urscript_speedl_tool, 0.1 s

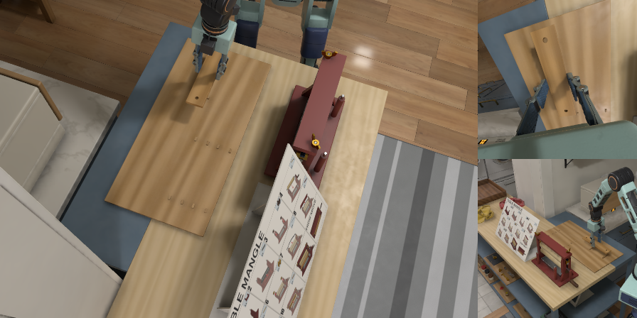R -26 1017 731, -8 100 2, 94 8 -32, 47. Base. Camera 1108, 5 91 41, 100 -5 0

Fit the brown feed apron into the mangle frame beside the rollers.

speedl(in_tool([-0.016, 0.060, -0.236, 0.01, -0.20, 0.01]), a=5)
rq_move(189)
set_base([0.000, 0.000, 0.00])
